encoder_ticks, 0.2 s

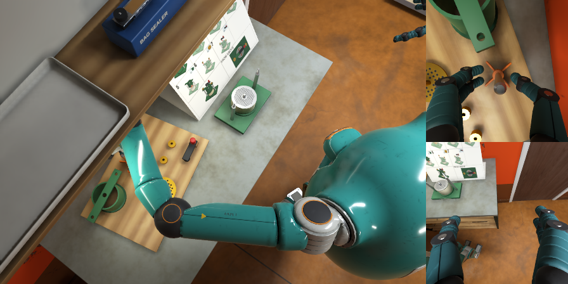R joints 4 73 68 136 104 -98 110, 320 -375 312, 66 25 -71, 35 -94 0, 126, tips 0 -75 146, 12 74 147, -12 74 147. L joints 79 74 -67 69 -105 89 19, 540 533 55, -4 33 -94, 100 9 -1, 46, tips 0 33 145, 12 -31 147, -12 -31 147. Torso joints 455. Base. Camera 159 435 1048, 25 -17 -95, -58 -81 -1
2096,2881,2825,3597,3228,929,3303,126,0,-75,146,12,74,147,-12,74,147,2944,2892,1285,2834,852,3058,2268,46,0,33,145,12,-31,147,-12,-31,147,455,0,0,2048

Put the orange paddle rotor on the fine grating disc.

2096,2881,2825,3597,3228,928,3303,126,0,-75,146,12,74,147,-12,74,147,2923,2879,1280,2826,844,3030,2275,47,0,33,145,12,-31,147,-12,-31,147,455,0,0,2048
